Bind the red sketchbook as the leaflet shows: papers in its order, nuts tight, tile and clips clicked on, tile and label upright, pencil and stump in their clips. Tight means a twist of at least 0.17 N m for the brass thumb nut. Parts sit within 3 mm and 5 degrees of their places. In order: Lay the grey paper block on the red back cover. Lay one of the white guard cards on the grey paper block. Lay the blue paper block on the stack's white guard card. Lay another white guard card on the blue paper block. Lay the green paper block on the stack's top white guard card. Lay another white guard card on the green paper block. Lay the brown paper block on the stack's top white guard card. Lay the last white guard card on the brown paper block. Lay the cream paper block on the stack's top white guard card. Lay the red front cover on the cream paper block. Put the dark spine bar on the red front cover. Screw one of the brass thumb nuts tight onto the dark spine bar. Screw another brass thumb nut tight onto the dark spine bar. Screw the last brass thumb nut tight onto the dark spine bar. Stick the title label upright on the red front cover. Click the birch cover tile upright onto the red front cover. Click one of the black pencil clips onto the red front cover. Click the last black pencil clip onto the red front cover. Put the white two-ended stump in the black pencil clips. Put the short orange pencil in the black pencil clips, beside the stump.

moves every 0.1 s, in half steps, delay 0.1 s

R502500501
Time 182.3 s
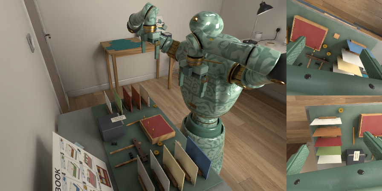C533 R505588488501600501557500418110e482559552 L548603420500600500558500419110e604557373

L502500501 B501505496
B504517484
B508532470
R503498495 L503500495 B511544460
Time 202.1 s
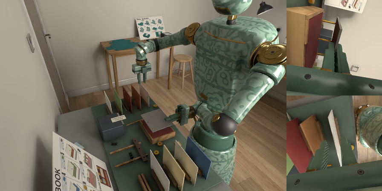C533 R494640503501600502590498543026e518597569 L524653427409503459497400498003e576621383

hold
hold
R501512498 L502504501502500496500
R501524498e509522495 L500510500503500493500
R503534499 L500512500504500491500e504502497
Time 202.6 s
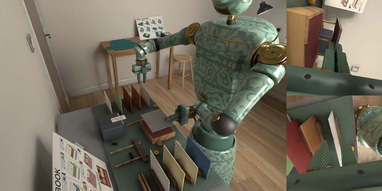C533 R494642503501600502591498542026e519599569 L524653427409505459496400497003e576620383

R500536500 L500512500504500491500e506506496
R500532500 L501514498504500491500e506504496
R501524498500502500492 L500514500503500493500e504502497
R500512500 L500512500503500493500
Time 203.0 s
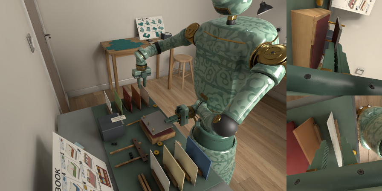C533 R494648503501600502590498543026e521603568 L523656426409512460490401494003e577621382

R502504501500500500482 L500510500502500492511
L500506500503500495500
hold
hold
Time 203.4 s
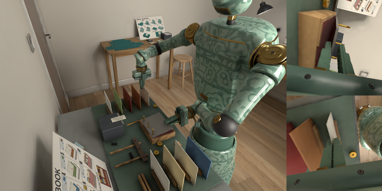C533 R494650503502600502591498542001e521604568 L523658427410517460485401492014e577621382

R498496499 L503498499
R498484499 L516496499
R501468498 L532494498
R505450489 L546494487e544520477
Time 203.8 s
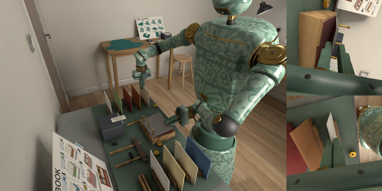C533 R494649503502600502591497542001e520603568 L525658426410517460485402492014e578621381

R510438480 L552492472e558518463
R514422471496500509500 L548484452e554502448
R517412466491500518500 L531474440501500498526e541482438
R516404457489500523500 L497464437506498483500
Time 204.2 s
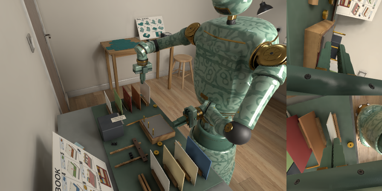C533 R495636499499600501591501542001e516596566 L535656420410518460484402492014e588624374

R513406446487500527500 L465454439514498467500
R500426427483498534500 L450448442519500456500
R486450409481498540500e465510425 L451446445521500452540e477382433
R473482396480500541500 L462450455523500453540e483382443
